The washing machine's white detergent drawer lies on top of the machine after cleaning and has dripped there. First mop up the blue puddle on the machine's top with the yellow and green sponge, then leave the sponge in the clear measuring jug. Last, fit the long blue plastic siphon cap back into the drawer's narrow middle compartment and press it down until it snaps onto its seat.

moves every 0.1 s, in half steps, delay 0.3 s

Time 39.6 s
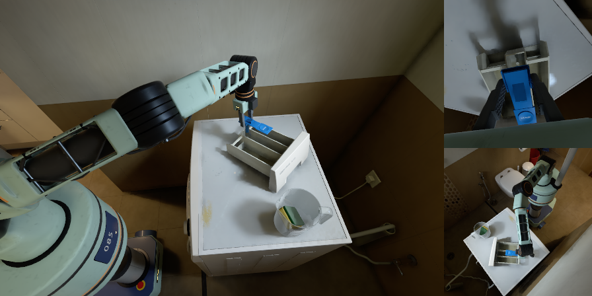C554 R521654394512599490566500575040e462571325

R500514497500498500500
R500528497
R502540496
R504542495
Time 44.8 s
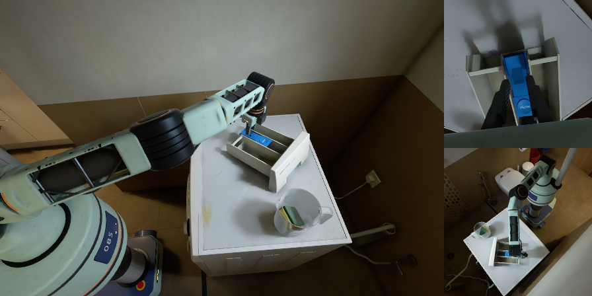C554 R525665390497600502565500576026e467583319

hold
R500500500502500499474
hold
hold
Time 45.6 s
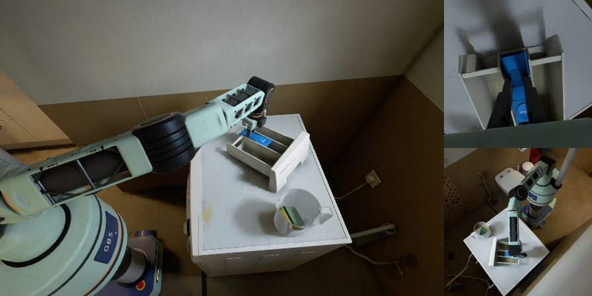C554 R525668390497600503565500576017e467585319

R498494501
R498490501
R498488501
hold
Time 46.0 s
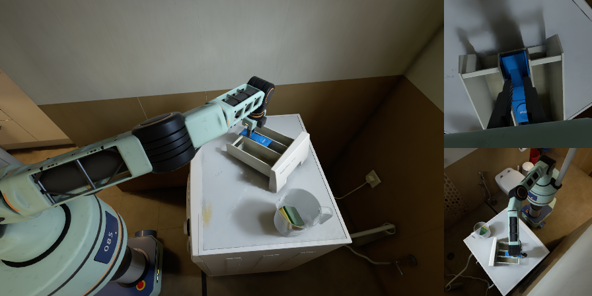C554 R525668390497600503565500576017e467585319

hold
hold
hold
hold
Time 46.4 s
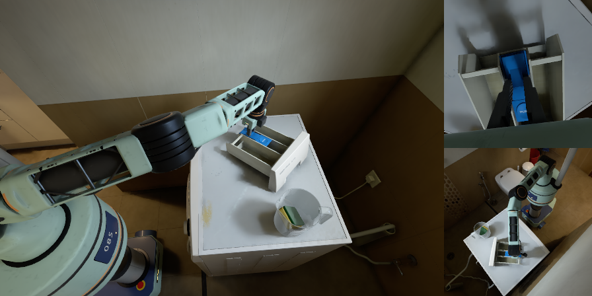C554 R525667390497600503565500576017e467584319

hold
hold
hold
hold
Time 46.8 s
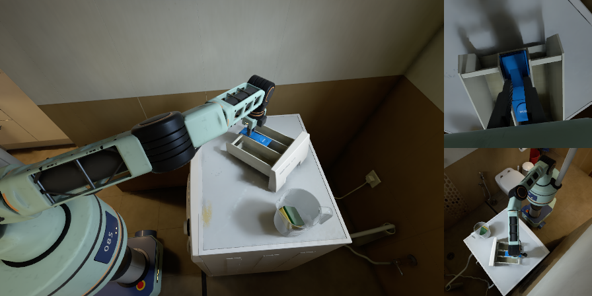C554 R525667390497600503565500576017e467584319

hold
R500502500
R502506499499500498514
R502508499499500498509
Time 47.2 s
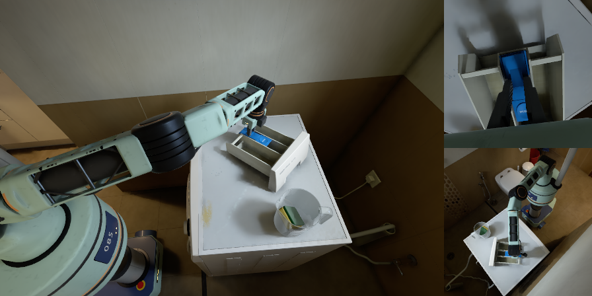C554 R525667390497600503565500576017e467584319

hold
hold
hold
hold
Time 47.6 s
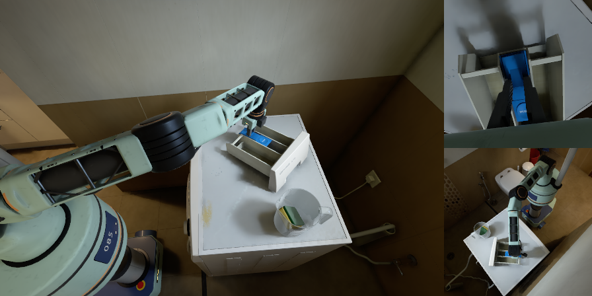C554 R525668390497600503565500576017e467585319

hold
hold
R498472497501504502500
R495446494503510500506
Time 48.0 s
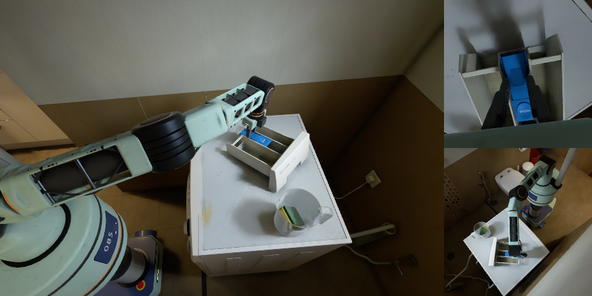C554 R525668390497600503565500576026e467585319

R489436486508522501500
R482446476513534500511
R479464468517542502500
R475474464518548501516
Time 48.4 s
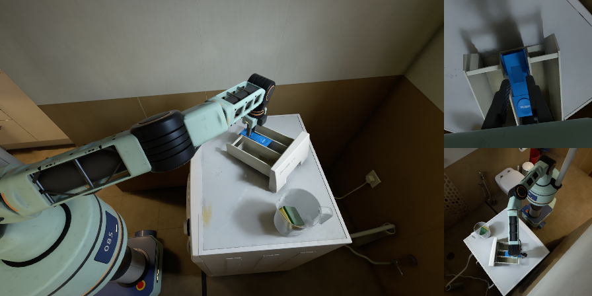C554 R525664390497600503567499574026e467583318

R474480462520550503500
R474482462520550503506e495440416
R476486461520550503500
R476488461520550503506
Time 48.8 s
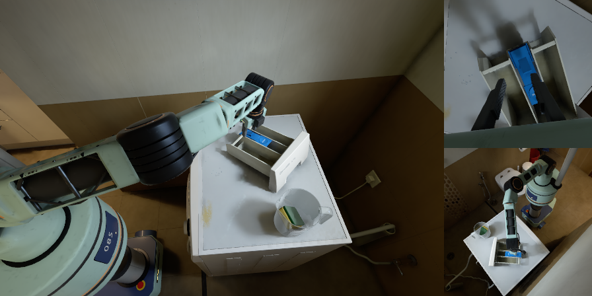C554 R522658385499599512581494558042e468574307

R474492459520550503500
R475494456520550503507
R475496456520550503500
R475498456520550503506
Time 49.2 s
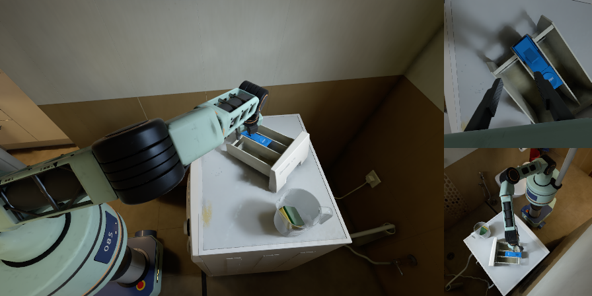C554 R519656380502598522593490535054e467565295

R475502456520550503500
R475506456520550503505
R477508460521550502500
R480512460520550500503
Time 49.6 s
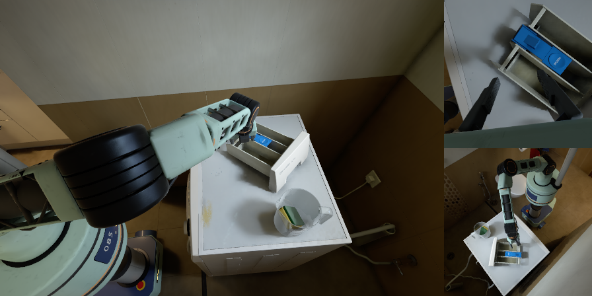C554 R515656373508595530599489508067e464558285

R482516463518548501500
R485522466518548501504
R487526472520548503500
R489532476520550503500
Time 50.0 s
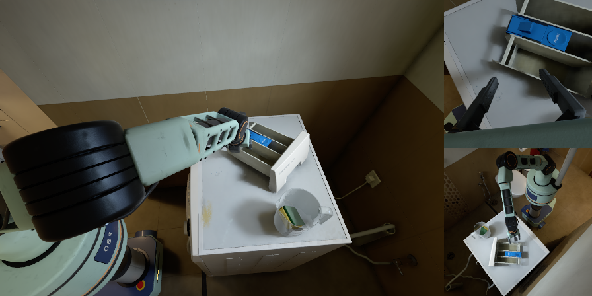C554 R512657368515592536598490485075e460550280

R497544482520550503500
R504554492518548501500
R514562505516544501500
R520560513514536499500
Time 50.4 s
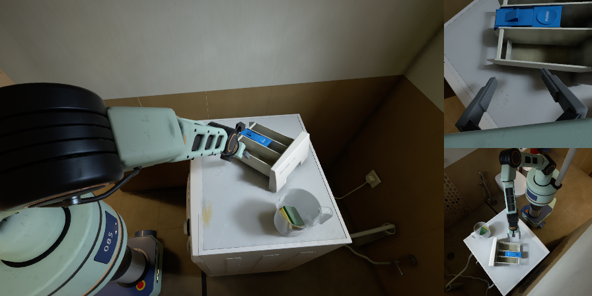C554 R510662363525588541590494457079e456542284

R518546514509524498500
hold
R507510502
hold
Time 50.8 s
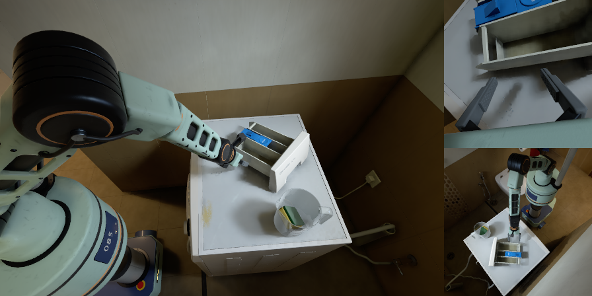C554 R511670363533585541579499439079e453540302

hold
hold
R507498510
R516500521500504500500
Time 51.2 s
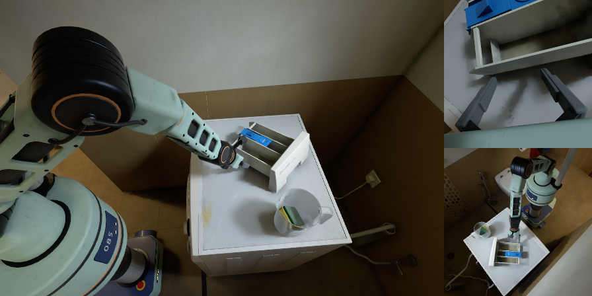C554 R513673364536584541576500435079e453542309

R528500534500512500500
R535502544500520500500
R543500550500528500500
R548500554500534500500
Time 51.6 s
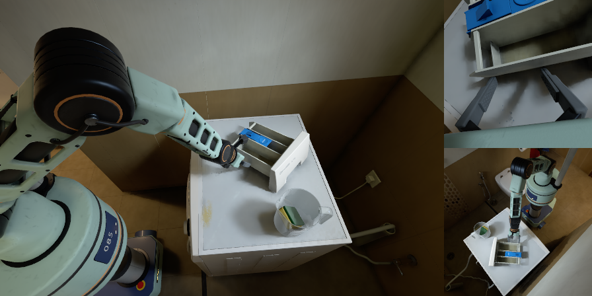C554 R514673366536584541575500434079e453542309

R554498555500538500500
R556496555500538500500
R558498551500538500500
R560498550500538500500
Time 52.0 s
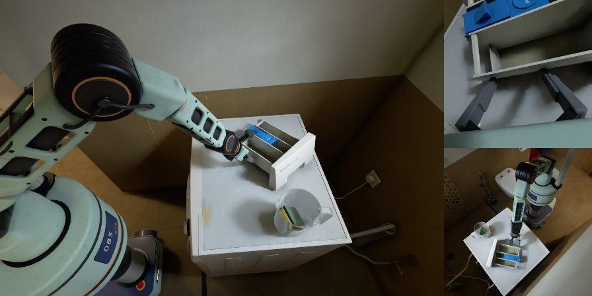C554 R520674373541584536565500424079e452545319

R562498546499538498500e486544571
R565498544499540498500e493550560
R567498540499538498500e502554546
R571496534500538497500e510558533
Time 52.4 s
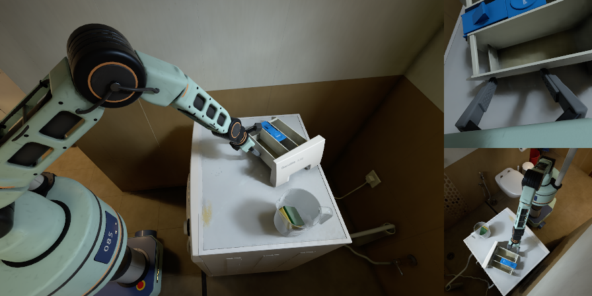C554 R529674380547584527549501413079e449549332

R564498529500536497500e514558522
R556498525502532499500
R539498516
R523498508500514500500
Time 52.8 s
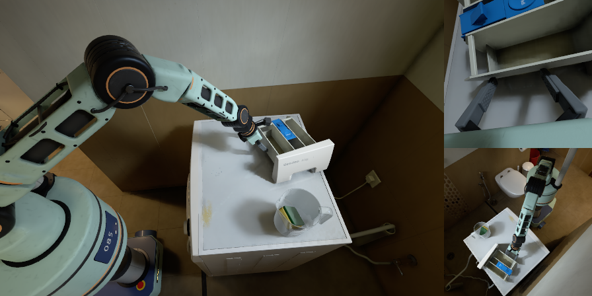C554 R539674386551584517531500405079e449557339

hold
hold
hold
hold
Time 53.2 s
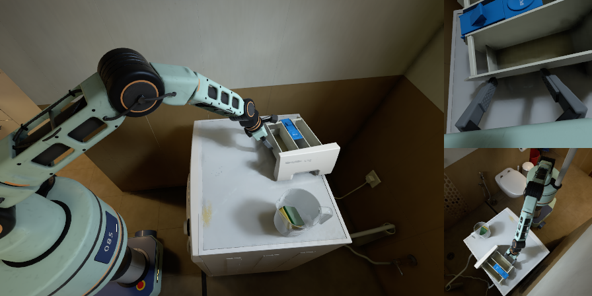C554 R545674389553584511520500402079e452564340

R478488494
R456472488500498500500
R437444480500494500500
R433420470500492503500
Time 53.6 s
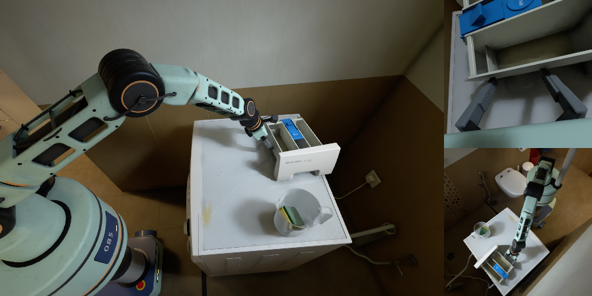C554 R545674389553584510519500402079e452565341

R438402464498490504500
R440392463498488507500
R441388462498486507500
R442390463498486507500
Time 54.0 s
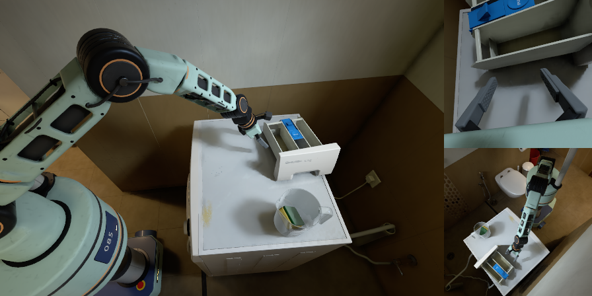C554 R537666386553584512522500402079e447555341

R450402467499488506500
R458420474498490504500
R472448483
hold
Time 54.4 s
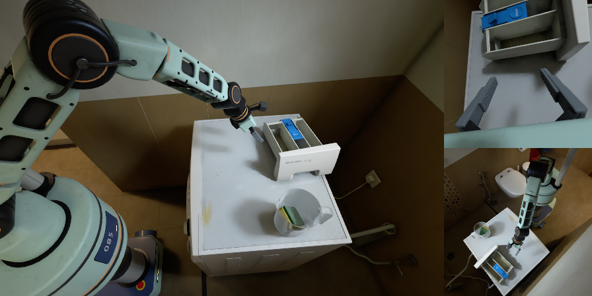C554 R530652381550586514527500404079e442538330

R494488495
hold
hold
hold
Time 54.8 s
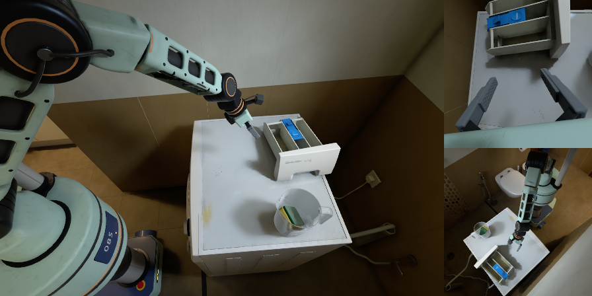C554 R525642378548586515531500405079e438530323

hold
hold
hold
hold
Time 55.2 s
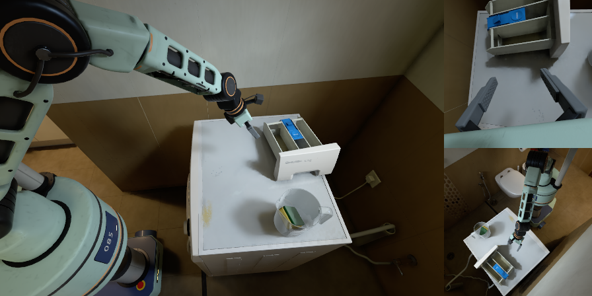C554 R524641378548587515531500405079e438530323

hold
hold
hold
hold
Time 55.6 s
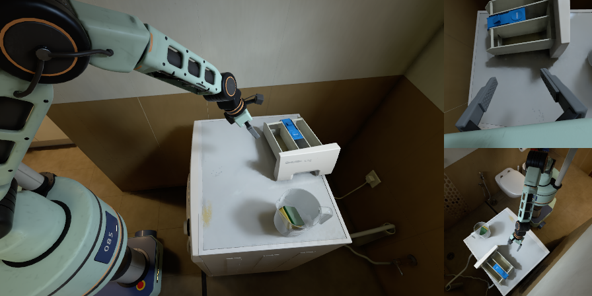C554 R524641378548587515531500405079e438530323

hold
hold
hold
hold
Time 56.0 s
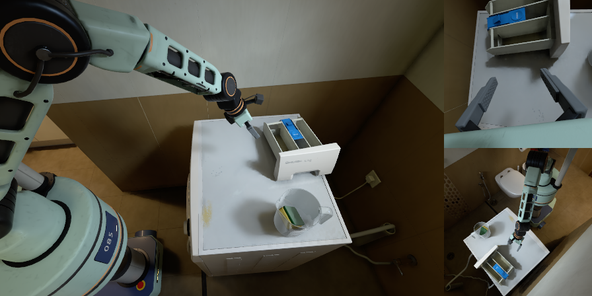C554 R524641378548587515531500405079e438530323

hold
hold
hold
hold
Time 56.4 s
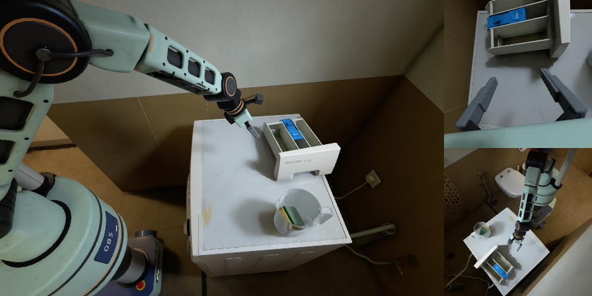C554 R524641378548587515531500405079e438530323

done
